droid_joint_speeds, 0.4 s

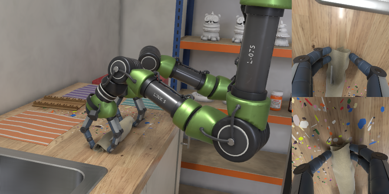R joints -20 -4 116 -14 -75 -159, 468 -110 930, -2 0 -100, -100 4 2, 40, tips 0 -29 145, 12 28 146, -12 28 147. L joints -18 -5 117 -14 -75 -159, 466 118 929, -2 0 -100, 100 6 -2, 39, tips 0 28 146, 12 -28 147, -12 -28 147. Torso joints 697. Base. Camera 86 950 1330, 28 -92 -27, -95 -30 5

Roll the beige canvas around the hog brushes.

[0.00, 0.00, 0.00, 0.00, 0.00, 0.00, 0.80, 0.000, 0.015, 0.000, 0.000, -0.012, 0.000, 0.000, -0.014, 0.000, 0.00, 0.00, 0.00, 0.00, 0.00, 0.00, 0.81, 0.000, -0.013, 0.000, 0.000, 0.014, 0.000, 0.000, 0.014, 0.000, 0.000, 0.000, 0.000, 0.000]
